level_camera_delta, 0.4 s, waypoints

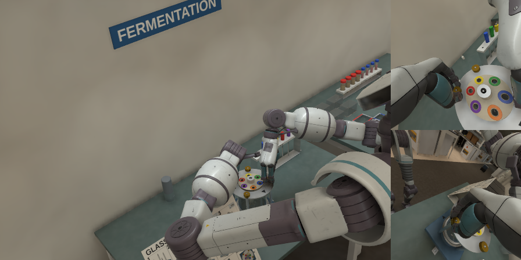R 184 1169 1341, 1 100 0, -48 1 -88, 15, tips 18 41 152, 34 74 154, 11 78 154. L 17 1168 1355, -1 100 0, 27 0 -96, 15, tips 26 -42 152, 34 -79 155, 9 -75 153. Base. Camera 1378, -7 55 83, 99 12 0

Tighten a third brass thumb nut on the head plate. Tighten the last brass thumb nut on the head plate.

R499499501500528501485t511543479i496478490m497478489 L501499500500529499485t499461481i496525490m499517491 B500500500
